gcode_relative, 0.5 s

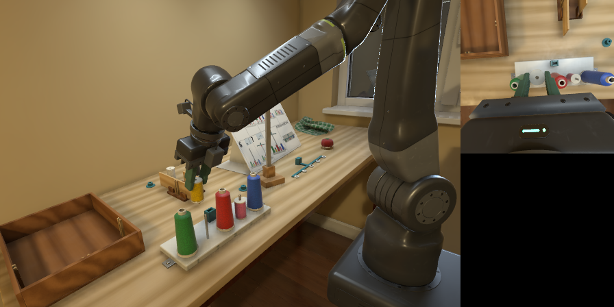R 422 272 164, 40 0 -92, 1 -100 0, 30. Base. Camera -32 606 419, 67 -66 -33, -72 -69 -7

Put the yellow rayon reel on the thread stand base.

G91 G1 X-19.5 Y-1.1 Z-18.6 A-0.1 B0.3 C-0.8 S0.1
